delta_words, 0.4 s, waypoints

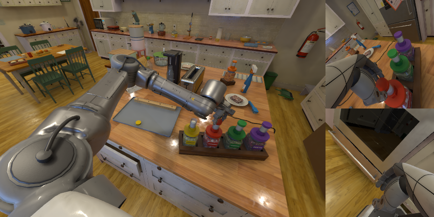R 218 1130 -328, 0 100 1, -23 0 -97, 30, tips 15 28 134, 25 74 135, 6 74 135, -11 74 131. L 280 458 450, 0 100 0, -78 0 -62, 32, tips 14 -25 134, 26 -74 136, 7 -74 135, -11 -46 60. Base. Head 35 40. Camera 1602, 0 65 76, 100 0 0

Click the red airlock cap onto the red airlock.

R right 0 close 1t499500500i500500500m500500500 L right 1 cw 1 open 2t500501500i500499500m500499500r500501501 B500500500
